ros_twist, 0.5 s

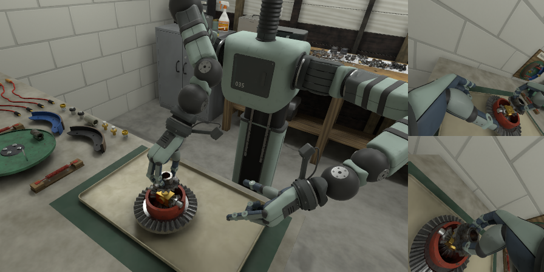R 569 -3 139, 1 -1 -100, 99 -17 1, 27, tips 12 18 105, 21 57 106, 5 57 106, -8 36 47. L 548 187 164, 3 -95 -30, -97 -10 22, 55, tips 13 7 104, 12 -86 105, 5 -36 62, -8 -34 55. Base. Camera 916 317 572, -71 -44 -55, -55 83 5

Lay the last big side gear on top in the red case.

right_twist: {linear: {x: 0.001, y: -0.002, z: -0.006}, angular: {x: 0.00, y: 0.00, z: 0.00}}
right_gripper: {position: 0.012}
right_thumb: {thumb_x: 0.000, thumb_y: 0.000, thumb_z: 0.000}
right_index: {index_x: 0.000, index_y: 0.000, index_z: 0.000}
right_middle: {middle_x: 0.000, middle_y: 0.000, middle_z: 0.000}
right_ring: {ring_x: 0.000, ring_y: 0.000, ring_z: 0.000}
left_twist: {linear: {x: 0.000, y: -0.001, z: 0.000}, angular: {x: 0.00, y: 0.00, z: 0.00}}
left_gripper: {position: 0.054}
left_thumb: {thumb_x: 0.000, thumb_y: 0.000, thumb_z: 0.000}
left_index: {index_x: 0.000, index_y: 0.000, index_z: 0.000}
left_middle: {middle_x: 0.000, middle_y: 0.000, middle_z: 0.000}
left_ring: {ring_x: 0.000, ring_y: 0.000, ring_z: 0.000}
cmd_vel: {linear: {x: 0.000, y: 0.000}, angular: {z: 0.000}}
